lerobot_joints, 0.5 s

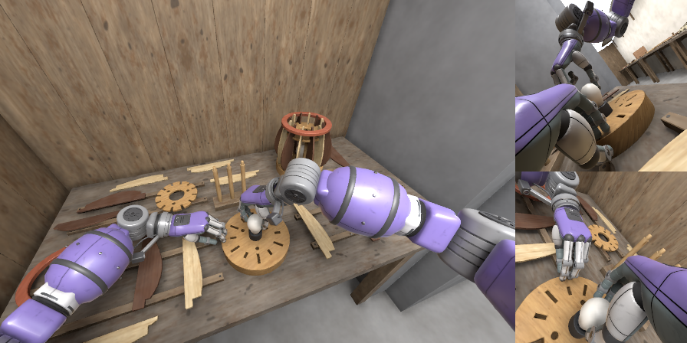R joints 77 35 -71 107 52 -61 20, 475 -11 106, -1 0 -100, 66 75 -1, 38, tips 14 17 124, 24 70 125, 6 69 125, -10 42 57. L joints 44 34 -31 76 114 -68 -90, 461 98 40, 6 -57 -82, -8 82 -57, 18, tips 15 -30 124, 24 -64 126, 6 -63 126, -10 -40 66. Torso joints 478. Base. Camera 147 -4 558, 77 -4 -64, -5 -100 0
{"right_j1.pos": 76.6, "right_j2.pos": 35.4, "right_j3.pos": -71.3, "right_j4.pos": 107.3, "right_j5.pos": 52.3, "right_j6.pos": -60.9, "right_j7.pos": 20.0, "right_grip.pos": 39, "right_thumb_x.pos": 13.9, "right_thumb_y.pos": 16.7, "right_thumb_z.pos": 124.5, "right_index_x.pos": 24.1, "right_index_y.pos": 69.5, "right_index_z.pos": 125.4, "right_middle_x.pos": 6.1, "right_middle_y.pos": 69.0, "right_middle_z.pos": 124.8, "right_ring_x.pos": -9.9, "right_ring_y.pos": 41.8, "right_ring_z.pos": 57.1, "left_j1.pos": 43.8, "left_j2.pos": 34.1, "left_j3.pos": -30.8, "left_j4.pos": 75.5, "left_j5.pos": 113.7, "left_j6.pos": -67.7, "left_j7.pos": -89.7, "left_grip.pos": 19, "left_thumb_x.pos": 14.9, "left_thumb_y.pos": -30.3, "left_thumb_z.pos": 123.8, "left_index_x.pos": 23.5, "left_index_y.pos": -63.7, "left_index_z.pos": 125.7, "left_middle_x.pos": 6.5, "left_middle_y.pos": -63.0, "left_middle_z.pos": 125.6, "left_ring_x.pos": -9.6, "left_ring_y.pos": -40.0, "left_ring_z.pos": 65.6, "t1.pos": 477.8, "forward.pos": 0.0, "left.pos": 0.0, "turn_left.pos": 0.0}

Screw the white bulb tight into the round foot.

{"right_j1.pos": 69.8, "right_j2.pos": 21.9, "right_j3.pos": -68.5, "right_j4.pos": 110.8, "right_j5.pos": 18.7, "right_j6.pos": -98.4, "right_j7.pos": 76.1, "right_grip.pos": 24, "right_thumb_x.pos": 17.9, "right_thumb_y.pos": 35.8, "right_thumb_z.pos": 121.5, "right_index_x.pos": 22.5, "right_index_y.pos": 59.8, "right_index_z.pos": 123.2, "right_middle_x.pos": 6.0, "right_middle_y.pos": 60.8, "right_middle_z.pos": 122.1, "right_ring_x.pos": -9.9, "right_ring_y.pos": 42.4, "right_ring_z.pos": 55.8, "left_j1.pos": 44.0, "left_j2.pos": 34.1, "left_j3.pos": -30.9, "left_j4.pos": 75.4, "left_j5.pos": 113.6, "left_j6.pos": -67.7, "left_j7.pos": -89.6, "left_grip.pos": 18, "left_thumb_x.pos": 14.7, "left_thumb_y.pos": -30.1, "left_thumb_z.pos": 123.8, "left_index_x.pos": 23.5, "left_index_y.pos": -63.6, "left_index_z.pos": 125.7, "left_middle_x.pos": 6.2, "left_middle_y.pos": -60.1, "left_middle_z.pos": 124.2, "left_ring_x.pos": -9.7, "left_ring_y.pos": -40.8, "left_ring_z.pos": 65.3, "t1.pos": 477.4, "forward.pos": -0.1, "left.pos": -0.2, "turn_left.pos": 0.0}
